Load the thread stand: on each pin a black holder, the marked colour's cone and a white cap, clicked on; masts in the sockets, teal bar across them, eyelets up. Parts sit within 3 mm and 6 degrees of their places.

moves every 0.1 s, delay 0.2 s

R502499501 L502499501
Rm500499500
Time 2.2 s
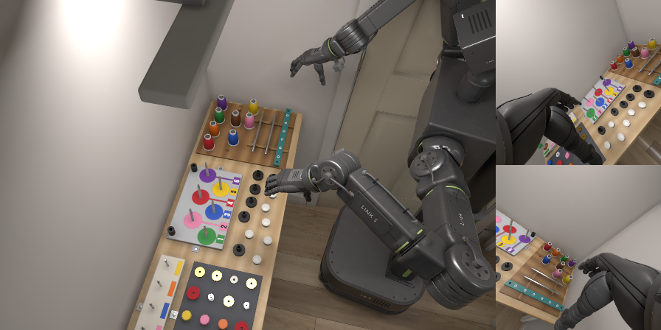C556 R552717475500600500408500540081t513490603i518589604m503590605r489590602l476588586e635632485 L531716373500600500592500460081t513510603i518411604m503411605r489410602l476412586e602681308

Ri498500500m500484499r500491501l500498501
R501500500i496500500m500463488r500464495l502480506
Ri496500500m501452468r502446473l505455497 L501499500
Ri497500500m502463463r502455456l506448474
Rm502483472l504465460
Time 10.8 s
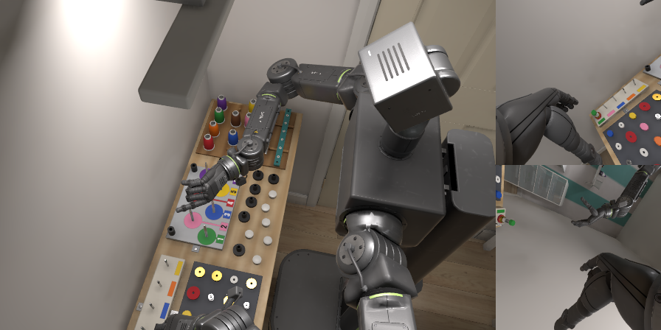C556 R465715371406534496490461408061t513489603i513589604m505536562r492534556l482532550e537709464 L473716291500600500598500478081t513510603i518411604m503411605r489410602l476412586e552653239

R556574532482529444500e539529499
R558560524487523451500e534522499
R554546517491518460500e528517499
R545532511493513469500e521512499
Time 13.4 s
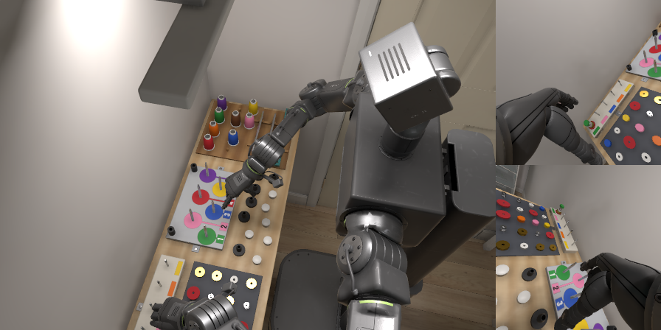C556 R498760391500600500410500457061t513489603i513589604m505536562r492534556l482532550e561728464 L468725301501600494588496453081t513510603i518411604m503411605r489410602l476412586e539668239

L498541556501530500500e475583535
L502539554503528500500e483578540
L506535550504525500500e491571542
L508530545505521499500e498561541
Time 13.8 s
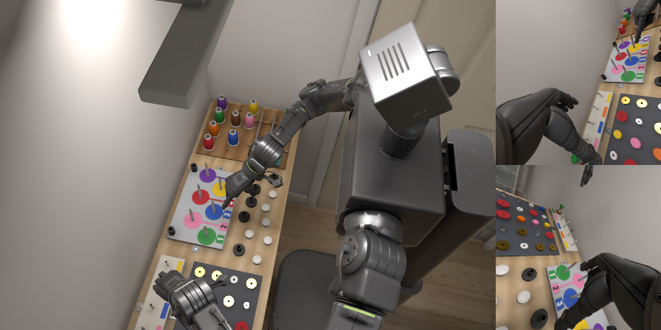C556 R498760391500600500410500457061t513489603i513589604m505536562r492534556l482532550e561728464 L465739319500600493566494425081t513510603i518411604m503411605r489410602l476412586e527695247

L509524537505516499500e502548536
L509518527504512500500e503534528
L506511516502507500500e503521518
L504505508
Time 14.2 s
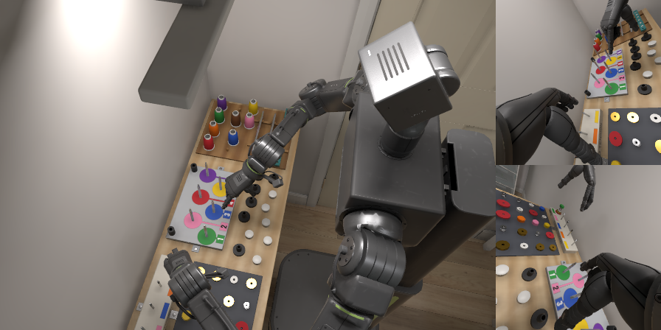C556 R498760392500600500410500457061t513489603i513589604m505536562r492534556l482532550e561728464 L467750335500600498543498410081t513510603i518411604m503411605r489410602l476412586e525717261

hold
hold
hold
hold
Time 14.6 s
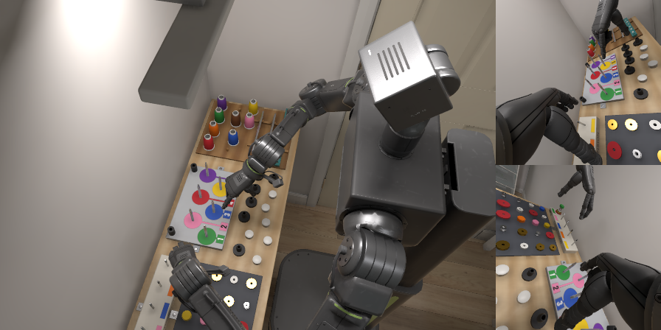C556 R498760392500600500410500457061t513489603i513589604m505536562r492534556l482532550e561727464 L468753339500600500538500407081t513510603i518411604m503411605r489410602l476412586e526722265

hold
L502498500
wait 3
R501505495t500504501i500497501
R501512489500499500500t500509501i500491501
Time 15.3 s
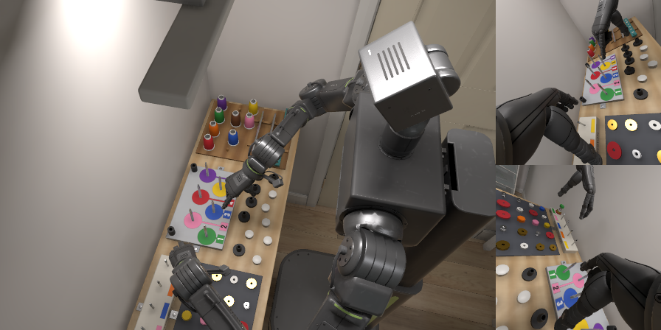C556 R498760392500600500410500457061t513489603i513589604m505536562r492534556l482532550e561728464 L468753339500600500538500407081t513510603i518411604m503411605r489410602l476412586e526722265

R500523479500498500500t500511501i500489501
R500533472500496500500t500513500i500488500
R500540465500496500500t500512500i500488500
R499543463500496500500t500512500i500487500
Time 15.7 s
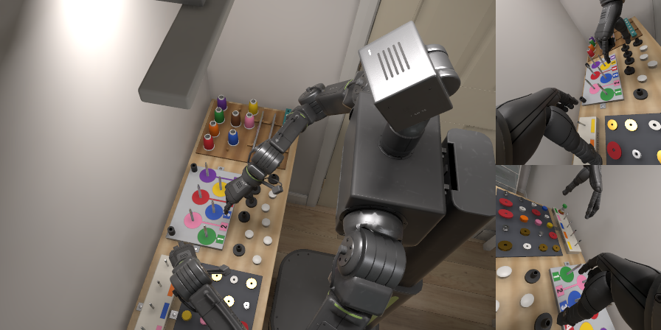C556 R498766387500600500410500456046t513499605i513579605m505536562r492534556l482532550e561730461 L468753339500600500538500407081t513510603i518411604m503411605r489410602l476412586e526722265

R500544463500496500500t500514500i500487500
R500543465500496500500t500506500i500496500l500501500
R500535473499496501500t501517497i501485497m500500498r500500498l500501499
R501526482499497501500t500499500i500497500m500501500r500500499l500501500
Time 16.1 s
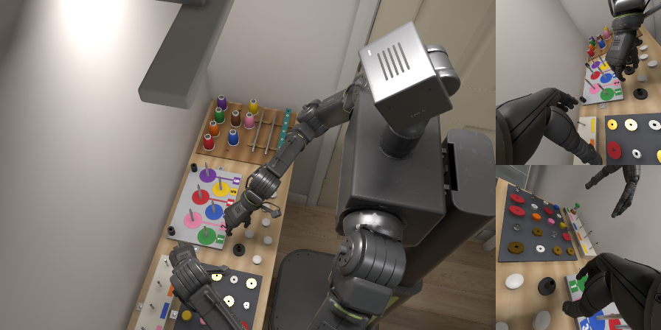C556 R497780375501600500412501452024t513514605i513564605m505536562r492534556l482532550e559736451 L468753339500600500538500407081t513510603i518411604m503411605r489410602l476412586e526722265

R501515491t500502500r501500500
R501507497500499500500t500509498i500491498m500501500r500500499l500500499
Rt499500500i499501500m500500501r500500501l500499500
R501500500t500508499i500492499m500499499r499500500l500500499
